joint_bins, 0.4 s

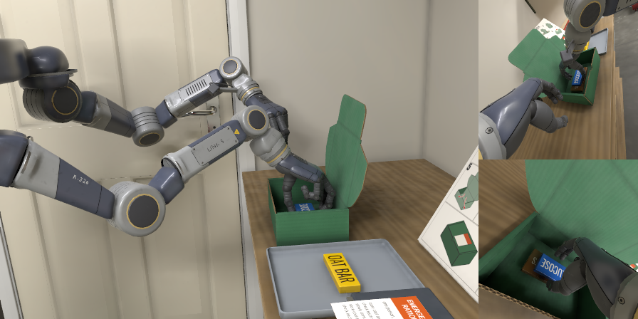R joints -29 60 -9 48 -16 -75 38, 650 88 858, 4 0 -100, 100 -4 4, 54, tips 15 12 125, 24 81 125, 7 81 126, -10 40 65, -21 40 59. L joints 49 69 -51 70 87 -81 -42, 593 265 962, 11 -14 -98, -60 78 -18, 34, tips 15 -22 124, 24 -72 125, 7 -71 125, -10 -40 67, -21 -39 59. Torso joints 506. Base. Camera 472 -860 1247, 3 96 -27, 100 -5 -6

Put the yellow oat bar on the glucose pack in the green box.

131 140 130 141 131 105 116 143 128 128 128 128 128 128 128 128 127 128 128 128 128 127 129 128 128 128 128 128 128 128 90 128 128 128 128 128 128 128 128 128 128 128 128 128 128 128 128 128 128 128
